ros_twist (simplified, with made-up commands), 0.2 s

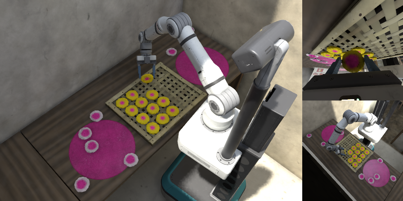R 548 -45 99, -46 53 -72, -70 -71 -7, 72. Base. Camera -155 822 1360, 36 -47 -80, -79 -62 1

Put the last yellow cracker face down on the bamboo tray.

twist: {linear: {x: -0.015, y: 0.129, z: -0.061}, angular: {x: 0.32, y: 0.58, z: 0.23}}
gripper: {position: 0.069}
cmd_vel: {linear: {x: 0.000, y: 0.000}, angular: {z: 0.00}}
